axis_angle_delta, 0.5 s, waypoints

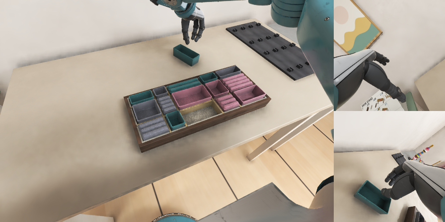R 697 -330 78, 3 -6 -100, 36 -93 7, 21, tips 16 29 124, 21 64 126, 4 65 126. L 460 302 376, 57 0 -82, -82 1 -57, 96, tips 15 12 123, 21 -106 124, 4 -106 125. Base. Head -22 54. Camera 198 -27 394, 55 -22 -81, -37 -93 0

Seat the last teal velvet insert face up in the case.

right position: 0.0 0.0 -4.2; rotation: 0.32 -0.68 -0.66 0.1; gripper: 0.4; thumb: -0.1 0.8 0.0; index: 0.0 -1.1 0.0; middle: 0.0 -1.1 0.0
left position: 0.0 0.0 0.0; thumb: 0.0 0.0 0.0
base: 0.0 0.0 0.0
